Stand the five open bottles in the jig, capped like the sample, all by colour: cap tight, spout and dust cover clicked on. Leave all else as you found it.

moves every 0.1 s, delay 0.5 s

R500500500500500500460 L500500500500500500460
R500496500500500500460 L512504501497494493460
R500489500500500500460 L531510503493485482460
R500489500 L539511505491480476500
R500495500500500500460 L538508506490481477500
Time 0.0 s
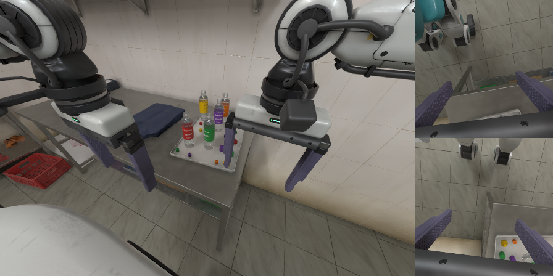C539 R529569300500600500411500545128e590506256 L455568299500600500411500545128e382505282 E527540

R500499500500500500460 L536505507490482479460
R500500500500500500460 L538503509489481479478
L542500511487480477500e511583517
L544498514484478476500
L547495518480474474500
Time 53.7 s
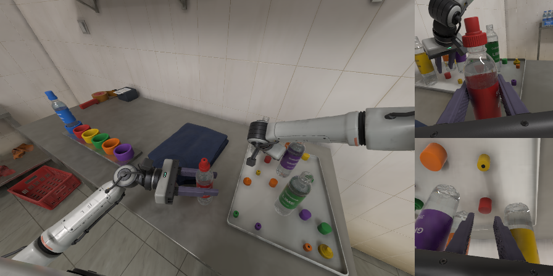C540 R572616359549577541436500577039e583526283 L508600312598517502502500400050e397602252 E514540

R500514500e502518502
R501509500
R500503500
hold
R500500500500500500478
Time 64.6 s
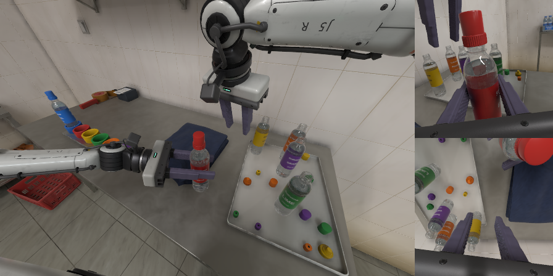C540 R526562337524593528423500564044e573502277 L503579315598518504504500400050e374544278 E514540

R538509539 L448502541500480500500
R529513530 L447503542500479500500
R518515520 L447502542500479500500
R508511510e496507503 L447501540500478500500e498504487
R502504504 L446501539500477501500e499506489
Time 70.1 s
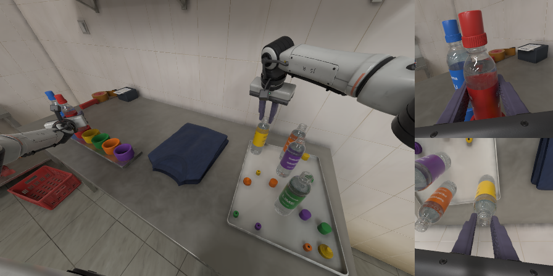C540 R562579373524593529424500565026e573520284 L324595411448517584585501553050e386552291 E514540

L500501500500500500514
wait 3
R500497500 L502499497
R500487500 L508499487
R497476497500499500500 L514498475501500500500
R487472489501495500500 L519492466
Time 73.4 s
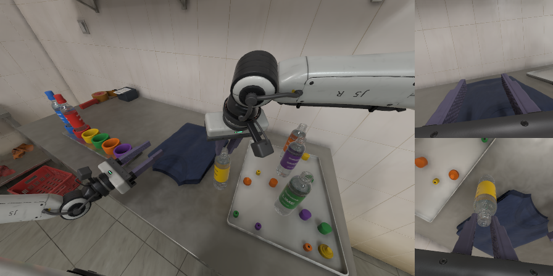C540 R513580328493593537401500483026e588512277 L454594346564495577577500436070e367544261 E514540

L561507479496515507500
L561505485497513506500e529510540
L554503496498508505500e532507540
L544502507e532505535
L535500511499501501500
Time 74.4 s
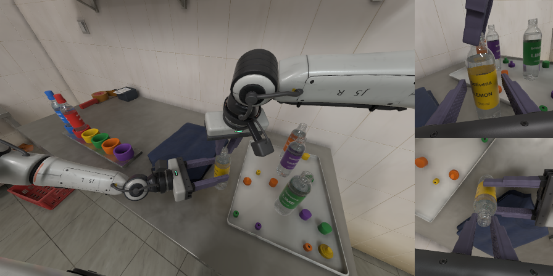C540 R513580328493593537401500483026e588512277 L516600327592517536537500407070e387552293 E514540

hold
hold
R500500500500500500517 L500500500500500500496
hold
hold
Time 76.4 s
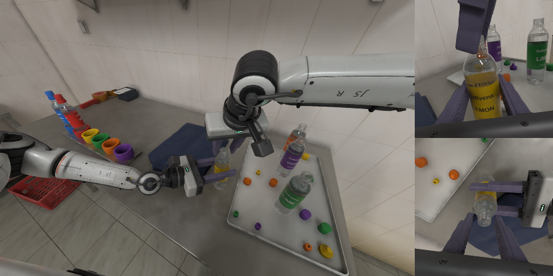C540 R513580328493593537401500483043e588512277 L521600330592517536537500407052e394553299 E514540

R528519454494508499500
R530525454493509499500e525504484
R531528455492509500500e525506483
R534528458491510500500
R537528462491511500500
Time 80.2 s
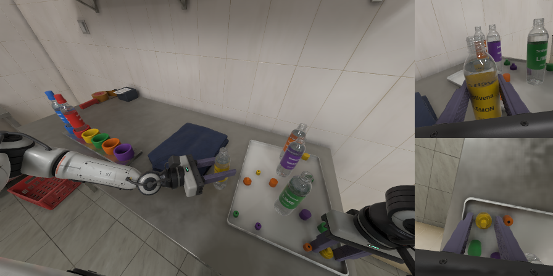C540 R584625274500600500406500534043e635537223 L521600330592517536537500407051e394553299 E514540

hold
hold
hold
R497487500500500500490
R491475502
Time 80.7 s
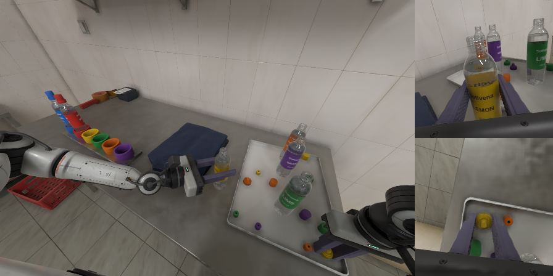C540 R584625274500600500406500534031e635537223 L521600330592517536537500407051e394553299 E514540

R477467507500498500500
R462465511500495500500
R454465513500493500500e483477548
R451466513500492500500e476473551
R450467515500492500500e473475549
R450468516500491501500e468476545
R452468520499490501500e465477541
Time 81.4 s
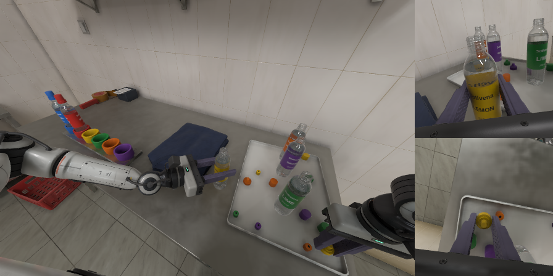C540 R579616275500600500406500533030e634534226 L521600330592517536537500407051e394553299 E514540

R455467524500490501500e463480536
R458466529500490501500e463482531
R462466534500490501500
R466467539501490500500
R469468542501491500500
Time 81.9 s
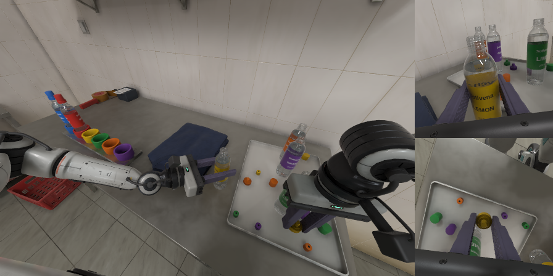C540 R553598283501600500402501519030e620520253 L522600330592517536537500407051e394553299 E514540

R472469544501491501500
R473472546501492501500
R473483547501493500500
R474497544501494500500
R484513530501496500500
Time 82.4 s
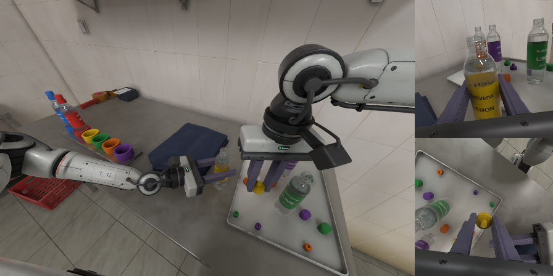C540 R530579299500600499400500500030e599511270 L522600330592517536537500407051e394553299 E514540

R494523515502498500500
R500518505e500505502
hold
R500500500
hold
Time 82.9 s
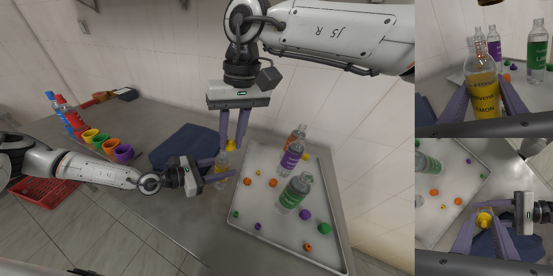C540 R515568323500600498401500485030e576510280 L522600330592517536537500407051e394553299 E514540

hold
hold
hold
R501501500
hold
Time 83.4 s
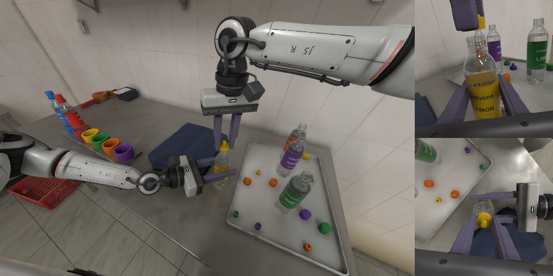C540 R513574327500600500401500483030e573512282 L521600330592517536537500407051e394553299 E514540

hold
hold
R500502501
R499504501
R499505500
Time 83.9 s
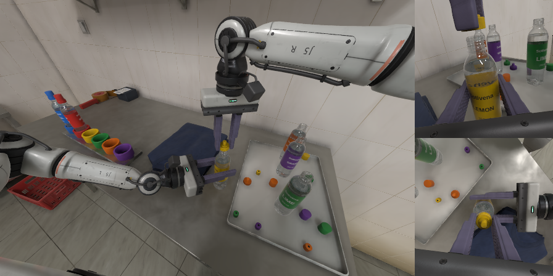C540 R513574327500600500401500483030e573512282 L521600330592517536537500407051e394553299 E514540

R499505500
R500506500
R500507500
hold
hold
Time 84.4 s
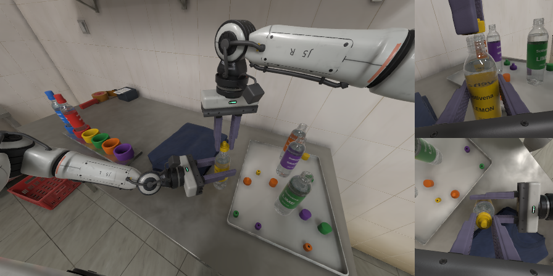C540 R513575327500600500401500483030e573513282 L521600330592517536537500407051e394553299 E514540

R500502500500523500500
R500503500500547500500
R500503500500556500500
R499503500500556500500e497491497
R499503500500557500500
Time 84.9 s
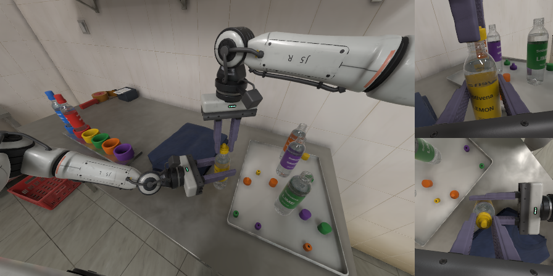C540 R513577327500600500401500483030e574514282 L521600330592517536537500407051e394553299 E514540

R499503500500557500500
R500503500500557500500
R500503500500557501500e497490497
R499503500500557501500
R499503500500557500500
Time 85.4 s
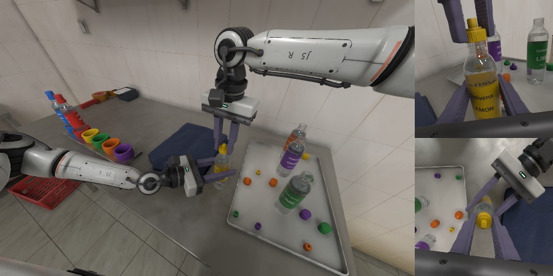C540 R513577327500600500423500563030e573511281 L521600330592517536537500407051e394553299 E514540

R499503500500557500500
R499503500500557501500e494488495
R499503500500557501500
R499503500500557500500
R499503500500557500500
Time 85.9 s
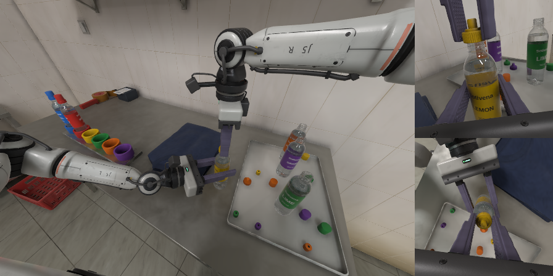C540 R513578327500600500517500598030e571506279 L521600330592517536537500407051e394553299 E514540

R499503500500557501500
R499503500500557501500
R499503500500557500500e488487493
R499503500500557500500
R499503500500557500500
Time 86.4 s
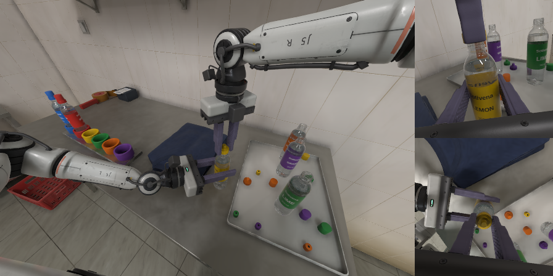C540 R513578327501600500597500523030e567499276 L521600330592517536537500407051e394553299 E514540

R499503501500557500500
R499503501500557500500e493495496
R499503501501557500500e499500500
R499503500501553500510
R499503501500534500500
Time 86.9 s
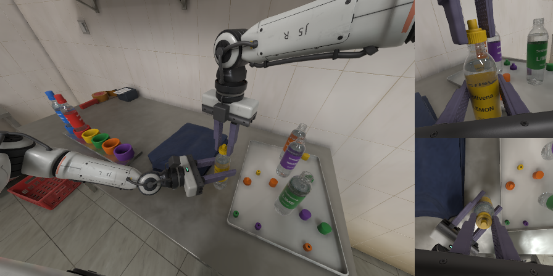C540 R513578327500600500575500434030e563494273 L522600330592517536537500407051e394553299 E514540

hold
R500501500
R501499499501496500500
R500499500501476500500
R500500500500454500500
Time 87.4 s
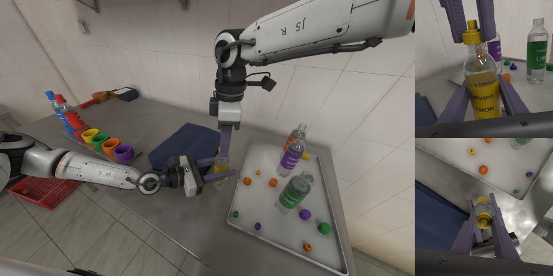C540 R513578327500600500487500401031e560491271 L521600330592517536537500407051e394553299 E514540

R500500500500444500500
R500500500500442500500
R500500500500442500500
R500500500500442500500
R500500500500442500500
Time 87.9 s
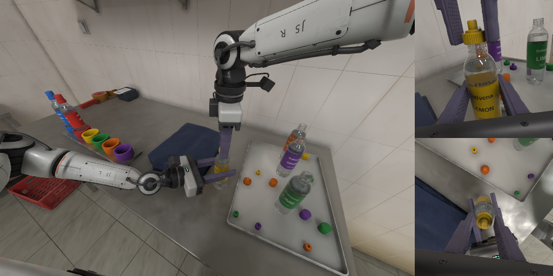C540 R513579327500600500517500401040e561493273 L522600330592517536537500407051e394553299 E514540

R500500500500442500500
R500500500500442500500
R500499500500442500500e506509504
R500500500500442500500
R500500500500442500500
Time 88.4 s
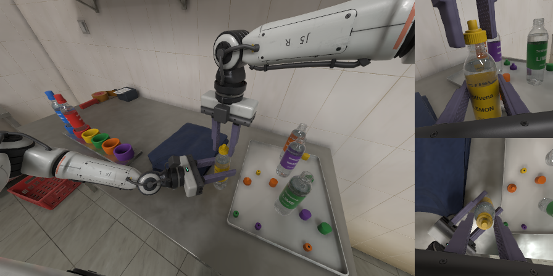C540 R513579327500600500591500459040e567498276 L521600330592517536537500407051e394553299 E514540

R500500500500442500500
R500500500500442500500
R500500500500442500500e503508503
R500500500500442500500
R500500500500441500500
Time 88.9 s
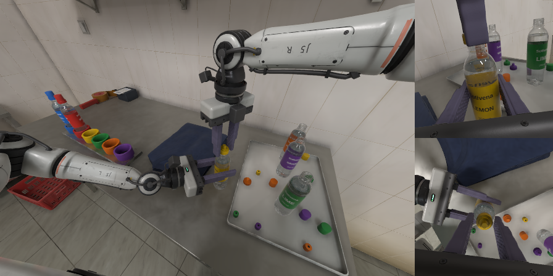C540 R513579327500600500578500562040e570505279 L521600330592517536537500407051e394553299 E514540

R500500500500441500500
R500501500500442500500
R500500500500442500500
R500500500500442499500e500505501
R500500500500446499460
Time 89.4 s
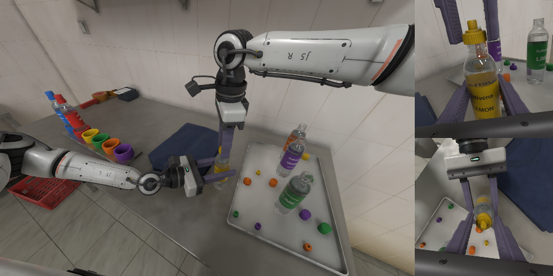C540 R513578327500600500481500598040e573510281 L521600330592517536537500407051e394553299 E514540

R500500500500466500500
R500500500500488500500
hold
hold
hold
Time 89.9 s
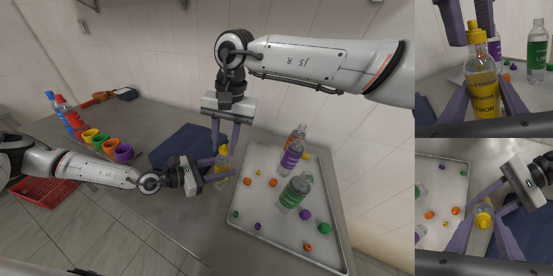C540 R513578327500600500404500528040e574515282 L521600330592517536537500407051e394553299 E514540

hold
hold
R500500500500522500500
R500500500500545500500 L500500500500500500496
R500501500500553500500
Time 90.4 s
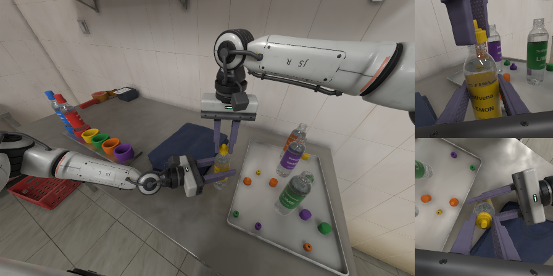C540 R513578327500600500400500509030e574516283 L521600330592517536537500407051e394553298 E514540

R500501500500553500500e498491497
R500501500500554500500
R499501500500554501500
R499501500500554501500
R499501500500554501500
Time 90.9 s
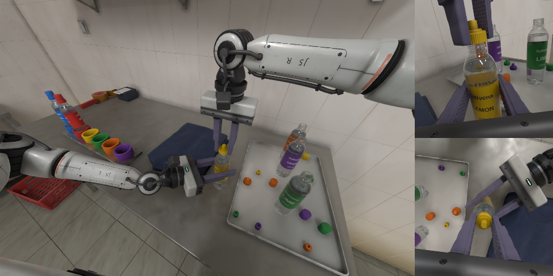C540 R513578327500600500413500549030e574515282 L521600330592517536537500407051e394553298 E514540

R499501500500553501500e497490497
R499501500500553501500
R499501500500554501500
R499501500500554501500
R499501500500554501500
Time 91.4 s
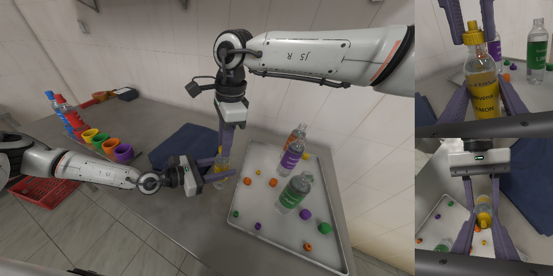C540 R513578327501600500495500600030e572510281 L521600330592517536537500407051e394553299 E514540

R499501500500553501500
R499501501500553501500e495488495
R499501501500554501500
R499501500500554501500
R500501500501554501500
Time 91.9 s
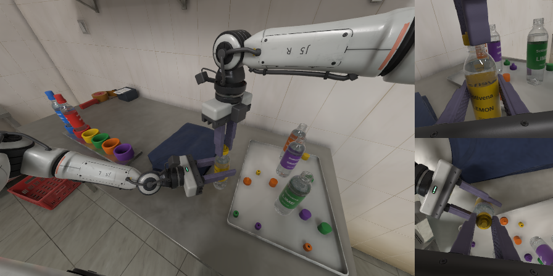C540 R513579327501600500587499549030e570505279 L521600330592517536537500407051e394553299 E514540

R500501500501554501500
R499501501500553500500
R499501501500548500500
R500501501501543500500
R500502500501537500500e492491494
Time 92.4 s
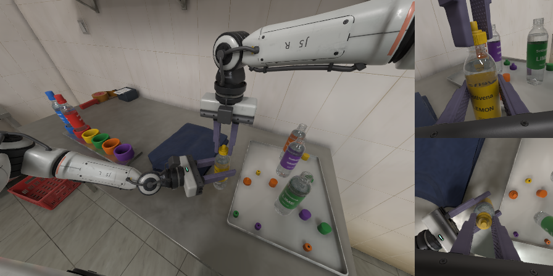C540 R513579327501600500592499462030e567500277 L521600330592517536537500407051e394553299 E514540

R500502501501531500500
R500502501501527500500
R501502502501523500500
R500502501501515500500
hold
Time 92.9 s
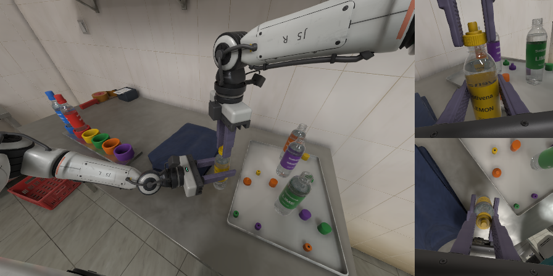C540 R513579327500600499529499404030e564495274 L521600330592517535535500406051e393553298 E514540

L501500502500498500506
hold
hold
hold
hold
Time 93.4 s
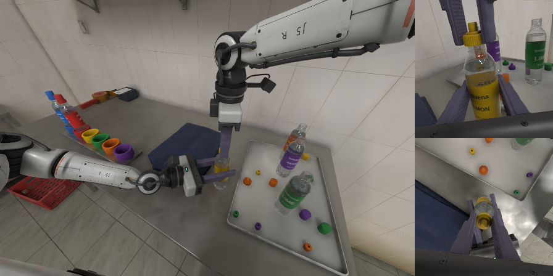C540 R513579327500600500493500400030e561492272 L521600330592517535535500406050e393553298 E514540

hold
hold
R500500500500500500500
hold
hold
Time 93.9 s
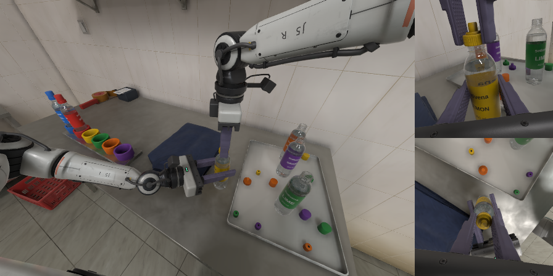C540 R513579327500600500492500400030e561492272 L521600330592517535536500407050e393553298 E514540

hold
R500500500
hold
hold
hold
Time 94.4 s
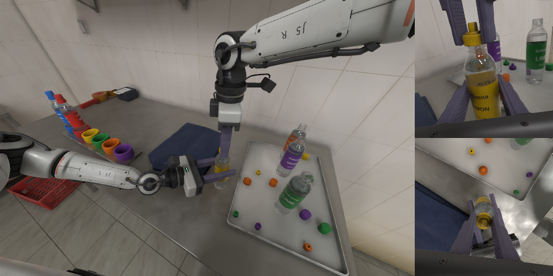C540 R513579327501600500493500400030e561492272 L521600330592517536536500407050e393553298 E514540

R500500500500500500513
hold
hold
L500500500
R500497500
R499486500500501500500 L500500500500500500500
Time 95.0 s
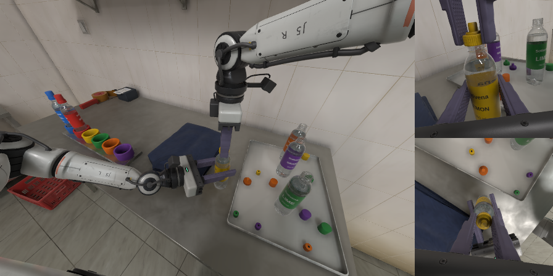C540 R514579327501600500493500400030e561492272 L521600330592517536536500407050e394553298 E514540

R501474501
R509465504500498500500
R520467506500494500500
R534494510500489500500
R544523513500484500487
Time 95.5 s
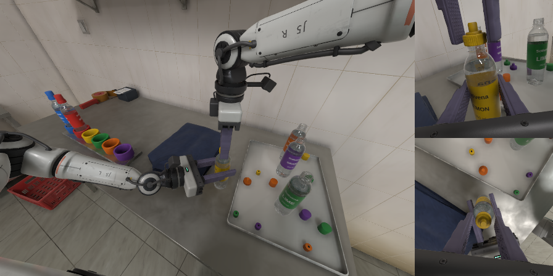C540 R513578327501600500493500400043e561492272 L521600330592517536537500407050e394553299 E514540

R548538514500480500500
R548538515500478500500
R547537515500478500500
R545539514500480500500e531530507
R538545511501483500500e527532507
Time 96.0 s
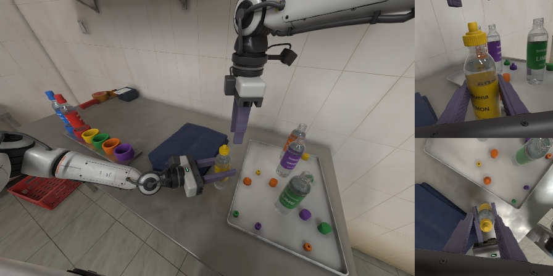C540 R524568330500600500504500400043e566490270 L521600330592517536537500407050e394553299 E514540

R528552508501487500500
R514557504501493499500e510532510
R504556502e506535511
R500546500e503528508
R500533500e499518506
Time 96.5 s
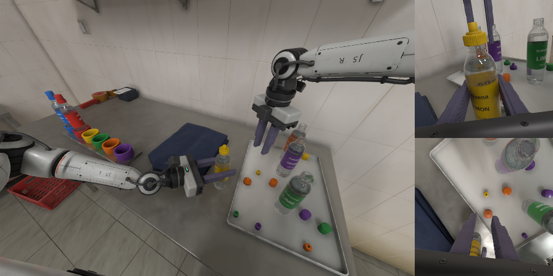C540 R549589338499600499542500409030e584503274 L521600330592517536537500407050e394553299 E514540

R500516500
R500505500
R500500501
hold
hold
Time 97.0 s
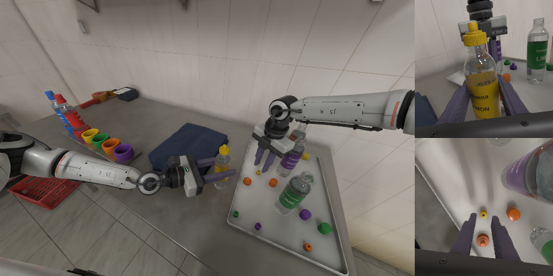C540 R555617339500600500550500413030e590520279 L521600330592517536537500407050e394553299 E514540

R500510500
R500519500499500500480
R500516499
R500505500
hold
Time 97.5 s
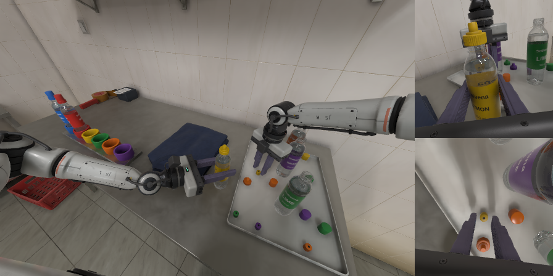C540 R555619340500600500550500413030e589523280 L521600330592517536537500407050e394553299 E514540

hold
hold
hold
hold
R500488500
